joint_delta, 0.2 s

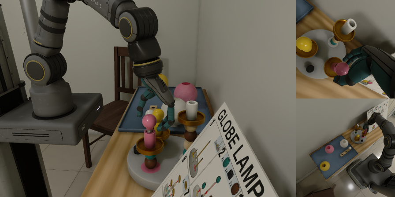R joints 5 18 -30 99 16 53 -28, 425 -197 168, -41 8 -91, 88 -21 -42, 44, tips 13 11 104, 18 68 106, 3 68 106. Torso joints 505. Base. Camera 479 -659 410, -12 92 -38, 99 12 -3

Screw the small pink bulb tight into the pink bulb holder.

R566518568465532557197501t500500500i500500500m500499500 B500500500
